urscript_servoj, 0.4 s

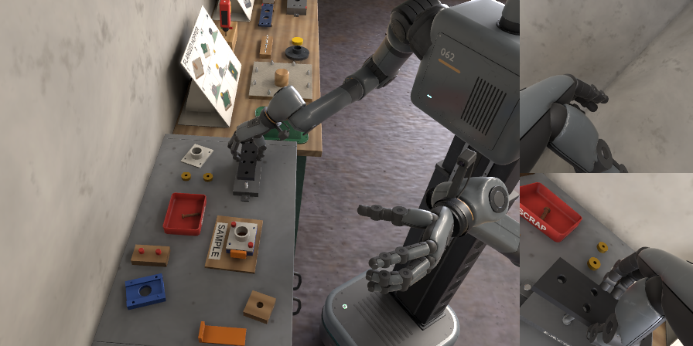R joints -22 31 -7 120 -3 -69 54, 426 -397 986, 0 -1 -100, 81 -58 1, 44, tips 17 16 124, 26 76 125, 6 76 124, -13 42 57. L joints -2 23 -18 137 -30 -48 125, 553 189 1357, 83 -55 -7, -55 -82 -13, 96, tips 17 13 122, 29 -106 123, 6 -107 125, -18 -107 121. Torso joints 856. Base. Camera 902 435 1890, -37 -59 -71, -86 52 1
servoj([-0.3824, 0.5370, -0.1157, 2.1023, -0.0514, -1.2118, 0.9450]) # right
rq_move(138) # right
set_thumb([0.017, 0.016, 0.124]) # right
set_index([0.026, 0.076, 0.125]) # right
set_middle([0.006, 0.076, 0.124]) # right
set_ring([-0.013, 0.042, 0.057]) # right
servoj([-0.0364, 0.3999, -0.3194, 2.3850, -0.5243, -0.8458, 2.1761]) # left
rq_move(0) # left
set_thumb([0.017, 0.013, 0.122]) # left
set_index([0.029, -0.106, 0.123]) # left
set_middle([0.006, -0.107, 0.125]) # left
set_ring([-0.018, -0.107, 0.121]) # left
set_torso([0.856])
set_base([0.000, 0.000, 0.0000])

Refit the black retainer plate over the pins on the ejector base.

servoj([-0.3823, 0.5293, -0.1235, 2.0767, -0.0640, -1.1876, 0.9498]) # right
rq_move(178) # right
set_thumb([0.020, 0.046, 0.117]) # right
set_index([0.025, 0.060, 0.122]) # right
set_middle([0.006, 0.061, 0.120]) # right
set_ring([-0.013, 0.041, 0.058]) # right
servoj([-0.0377, 0.4003, -0.3186, 2.3858, -0.5239, -0.8448, 2.1762]) # left
set_base([0.000, 0.000, -0.0003])
